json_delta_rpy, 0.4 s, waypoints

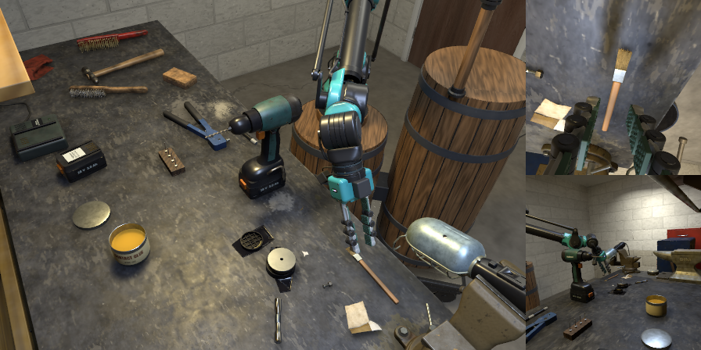R 115 747 68, -33 37 -87, -74 -67 0, 30. Camera 197 1371 829, 16 -70 -69, -97 -23 1

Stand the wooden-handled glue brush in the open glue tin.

{"arm": {"position": {"x": -16.4, "y": 16.9, "z": -44.8}, "rotation": {"roll": -0.1, "pitch": 0.0, "yaw": 1.0}}}
